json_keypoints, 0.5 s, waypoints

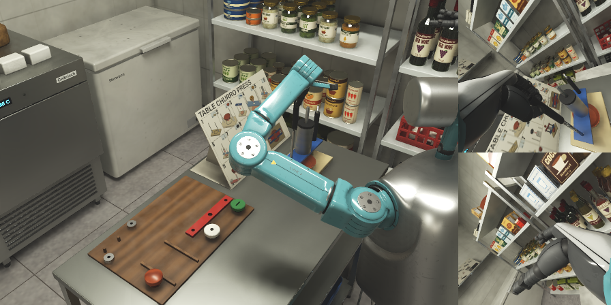R 499 -316 547, 86 50 3, 50 -86 -2, 96, tips 15 -12 123, 21 106 124, 4 106 125. L 553 139 331, 20 -8 -98, -89 39 -22, 10, tips 14 -33 124, 24 -58 125, 7 -60 125. Base. Camera -437 817 991, 74 -33 -59, -41 -91 0
{"right": {"points": [395.7, -376.4, 543.2, 470.3, -266.0, 548.1, 528.5, -366.3, 545.7], "thumb": [15.0, -12.0, 123.1], "index": [21.2, 105.6, 124.3], "middle": [4.0, 106.3, 125.3]}, "left": {"points": [528.7, 148.9, 448.3, 539.1, 145.3, 327.8, 566.3, 133.4, 334.4], "thumb": [14.5, -33.4, 123.8], "index": [23.8, -57.8, 124.9], "middle": [6.5, -59.8, 124.6]}, "base": [0.0, 0.0, 0.000]}

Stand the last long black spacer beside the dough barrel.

{"right": {"points": [395.6, -376.3, 543.2, 470.2, -266.0, 548.2, 528.4, -366.3, 545.8]}, "left": {"points": [528.6, 148.8, 370.6, 543.7, 143.2, 251.3, 561.6, 135.4, 255.6], "thumb": [16.0, -49.5, 118.0], "index": [22.3, -49.6, 122.1], "middle": [6.1, -52.6, 121.6]}}
